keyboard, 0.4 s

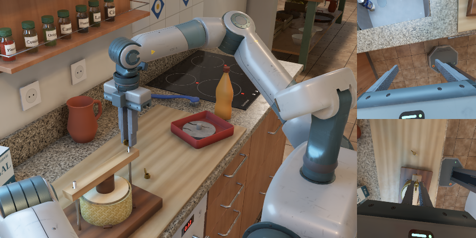R -125 642 1055, 0 100 0, 82 0 -57, 16. L -186 627 433, 0 100 0, 50 0 87, 128. Base. Camera 1779, 1 48 88, 100 -2 0

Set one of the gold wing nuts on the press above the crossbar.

R> d1 f6 x16
